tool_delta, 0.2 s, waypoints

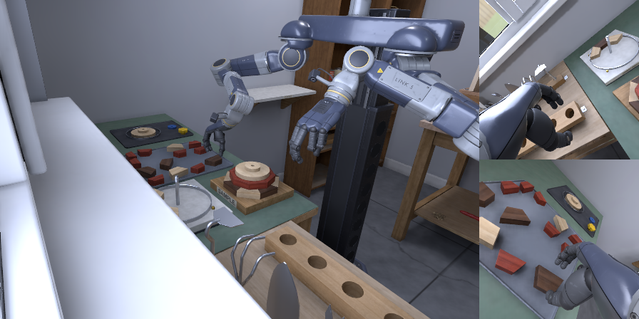R -77 475 1100, 0 100 0, -74 0 68, 50, tips 15 14 125, 24 79 125, 7 79 126, -10 40 66, -22 39 59. L 179 300 694, 0 100 0, 81 0 59, 52, tips 15 -14 124, 24 -80 125, 7 -80 125, -10 -40 66, -22 -39 60. Base. Camera 533, 2 42 91, 100 -4 0

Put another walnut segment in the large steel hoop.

R500499500500499500501t500500500i500500500m500500500r500500500l500500500 L500500500500500500499t500500500i500500500m500500500r500499500l500500501 B500500500
